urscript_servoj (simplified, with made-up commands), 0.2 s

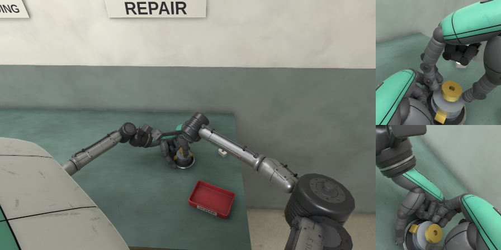R joints 83 38 -83 89 55 -58 41, 612 -93 66, 0 0 -100, 96 29 0, 35, tips 15 22 124, 24 72 125, 6 72 125, -9 40 65, -22 39 60. L joints 69 7 -65 39 109 -49 -11, 616 -82 14, -37 -60 -71, -85 52 0, 47, tips 14 -6 124, 14 -91 125, 6 -45 63, -10 -43 56, -22 -42 51. Torso joints 241. Base. Camera 41 -168 687, 75 8 -66, 8 -100 -2
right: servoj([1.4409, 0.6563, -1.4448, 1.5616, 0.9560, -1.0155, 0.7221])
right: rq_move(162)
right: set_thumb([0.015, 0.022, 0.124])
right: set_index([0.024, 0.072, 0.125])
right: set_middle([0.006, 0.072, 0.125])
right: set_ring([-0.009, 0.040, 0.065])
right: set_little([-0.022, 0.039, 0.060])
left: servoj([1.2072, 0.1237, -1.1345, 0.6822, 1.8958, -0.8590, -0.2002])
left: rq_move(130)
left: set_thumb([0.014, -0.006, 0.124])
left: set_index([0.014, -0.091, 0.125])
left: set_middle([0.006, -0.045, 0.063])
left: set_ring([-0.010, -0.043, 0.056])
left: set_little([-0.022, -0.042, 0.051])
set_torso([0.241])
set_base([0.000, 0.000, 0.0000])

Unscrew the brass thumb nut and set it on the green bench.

right: servoj([1.4356, 0.6363, -1.4467, 1.5806, 0.8601, -1.0914, 0.9014])
right: rq_move(188)
right: set_thumb([0.015, 0.026, 0.124])
right: set_index([0.024, 0.067, 0.125])
right: set_middle([0.006, 0.067, 0.125])
right: set_little([-0.021, 0.039, 0.059])
left: servoj([1.2070, 0.1238, -1.1352, 0.6836, 1.8948, -0.8571, -0.1994])
left: rq_move(170)
left: set_thumb([0.016, -0.033, 0.121])
left: set_index([0.017, -0.064, 0.125])
left: set_middle([0.006, -0.044, 0.063])
left: set_ring([-0.011, -0.042, 0.056])
left: set_little([-0.021, -0.042, 0.050])
set_base([0.000, 0.000, -0.0002])
